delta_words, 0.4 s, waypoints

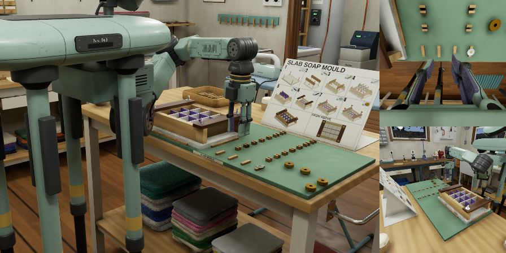R 154 392 1210, -1 100 1, 67 1 -74, 40. Base. Camera 1354, 0 31 95, 100 -1 0

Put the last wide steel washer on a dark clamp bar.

R right 65 down 68 near 69 tipaway 0 B500500500
